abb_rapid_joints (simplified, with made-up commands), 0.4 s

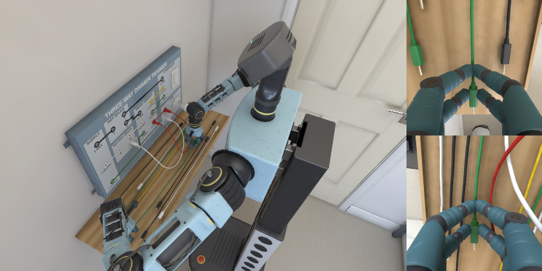R joints 51 57 -88 111 59 -68 51, 371 -213 37, 0 3 -100, 99 13 0, 0, tips 19 -3 132, 19 7 132, -19 11 131, -19 -11 132. L joints 51 71 -87 106 69 -60 37, 384 325 42, 0 -5 -100, -100 3 0, 0, tips 19 3 132, 19 -8 132, -19 -13 131, -19 10 131. Torso joints 798. Base. Camera 2 545 1016, 26 -62 -74, -90 -43 5
T_ROB_R: MoveAbsJ [51.2,56.8,-88.3,110.7,59.0,-68.0,51.5], v10, fine, tool0;
T_ROB_R: g_MoveTo 0.0;
T_ROB_R: Set_thumb [18.8,-3.3,131.7];
T_ROB_R: Set_index [18.6,7.0,132.3];
T_ROB_R: Set_middle [-18.6,11.4,131.5];
T_ROB_R: Set_ring [-18.6,-11.0,131.5];
T_ROB_L: MoveAbsJ [51.4,70.7,-86.5,105.6,69.4,-60.4,37.2], v10, fine, tool0;
T_ROB_L: g_MoveTo 0.0;
T_ROB_L: Set_thumb [19.0,2.9,131.6];
T_ROB_L: Set_index [18.6,-7.7,132.2];
T_ROB_L: Set_middle [-18.6,-12.5,130.8];
T_ROB_L: Set_ring [-18.6,10.0,130.8];
Set_torso [798.1];
Set_base [0.0,0.0,0.0];

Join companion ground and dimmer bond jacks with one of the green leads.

T_ROB_R: MoveAbsJ [51.2,62.2,-90.2,125.1,55.0,-70.0,45.2], v150, fine, tool0;
T_ROB_R: g_MoveTo 0.2;
T_ROB_R: Set_thumb [18.8,11.4,123.9];
T_ROB_R: Set_index [18.6,-16.4,119.5];
T_ROB_R: Set_middle [-18.6,-9.9,121.4];
T_ROB_R: Set_ring [-18.6,10.2,121.4];
T_ROB_L: MoveAbsJ [55.7,73.4,-82.7,117.6,71.5,-64.5,29.7], v200, fine, tool0;
T_ROB_L: Set_thumb [19.0,-11.4,123.8];
T_ROB_L: Set_index [18.6,15.0,119.4];
T_ROB_L: Set_middle [-18.6,6.9,121.7];
T_ROB_L: Set_ring [-18.6,-8.5,121.7];
Set_base [0.1,0.0,0.0];
